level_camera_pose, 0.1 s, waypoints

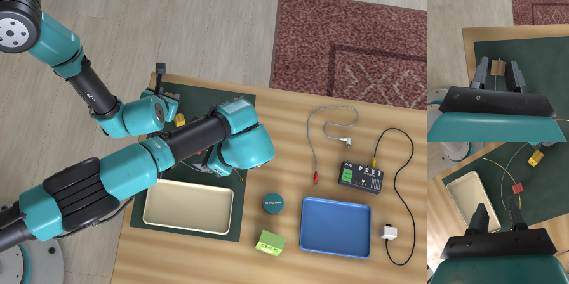R 60 1272 472, -49 85 20, 37 0 93, 41. L -39 1382 679, 25 74 63, 93 -1 -36, 36. Camera 2142, 6 93 37, 100 -6 0
R515818368451585520537500593041 L490845420525574563593499464036

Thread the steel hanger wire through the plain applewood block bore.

L490845419526574562593498464037
